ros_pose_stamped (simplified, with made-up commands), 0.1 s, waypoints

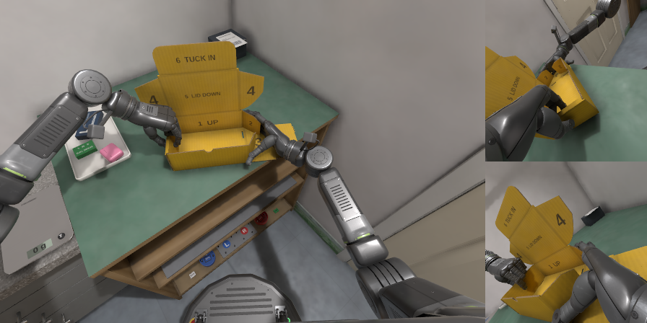R 514 -24 880, -1 99 -17, 99 4 14, 96, tips 15 -37 105, 21 130 107, 4 130 108, -13 131 104, -29 119 89. L 489 168 890, 3 -8 -100, -10 99 -9, 3, tips 16 -34 124, 17 -56 123, 6 -48 63, -10 -43 56, -22 -42 51. Base. Head -2 52. Camera 83 -17 1366, 58 -1 -81, -4 -100 -1
right_pose: {position: {x: 0.5141, y: -0.0242, z: 0.8801}, orientation: {x: -0.496, y: -0.583, z: -0.484, w: 0.424}}
right_gripper: {position: 0.0960}
right_thumb: {thumb_x: 0.0151, thumb_y: -0.0367, thumb_z: 0.1053}
right_index: {index_x: 0.0211, index_y: 0.1300, index_z: 0.1067}
right_middle: {middle_x: 0.0039, middle_y: 0.1301, middle_z: 0.1078}
right_ring: {ring_x: -0.0126, ring_y: 0.1310, ring_z: 0.1045}
right_little: {little_x: -0.0287, little_y: 0.1191, little_z: 0.0891}
left_pose: {position: {x: 0.4892, y: 0.1683, z: 0.8903}, orientation: {x: -0.050, y: 0.998, z: -0.042, w: 0.014}}
left_gripper: {position: 0.0030}
left_thumb: {thumb_x: 0.0157, thumb_y: -0.0336, thumb_z: 0.1243}
left_index: {index_x: 0.0171, index_y: -0.0556, index_z: 0.1231}
left_middle: {middle_x: 0.0060, middle_y: -0.0477, middle_z: 0.0630}
left_ring: {ring_x: -0.0098, ring_y: -0.0428, ring_z: 0.0557}
left_little: {little_x: -0.0220, little_y: -0.0421, little_z: 0.0506}
base: {forward: 0.0000, left: 0.0000, turn_left: 0.000}
head: {pan: -0.036, tilt: 0.909}

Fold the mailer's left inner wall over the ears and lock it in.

right_pose: {position: {x: 0.5134, y: -0.0232, z: 0.8682}, orientation: {x: -0.498, y: -0.565, z: -0.488, w: 0.442}}
right_thumb: {thumb_x: 0.0139, thumb_y: -0.0327, thumb_z: 0.1087}
right_index: {index_x: 0.0214, index_y: 0.1246, index_z: 0.1103}
right_ring: {ring_x: -0.0128, ring_y: 0.1311, ring_z: 0.1049}
right_little: {little_x: -0.0284, little_y: 0.1192, little_z: 0.0889}
left_pose: {position: {x: 0.4870, y: 0.1708, z: 0.8728}, orientation: {x: -0.052, y: 0.998, z: -0.038, w: 0.003}}
left_gripper: {position: 0.0000}
left_thumb: {thumb_x: 0.0157, thumb_y: -0.0457, thumb_z: 0.1203}
left_index: {index_x: 0.0171, index_y: -0.0506, index_z: 0.1211}
left_middle: {middle_x: 0.0060, middle_y: -0.0459, middle_z: 0.0636}
left_ring: {ring_x: -0.0099, ring_y: -0.0437, ring_z: 0.0554}
left_little: {little_x: -0.0217, little_y: -0.0421, little_z: 0.0505}
head: {pan: -0.043, tilt: 0.907}
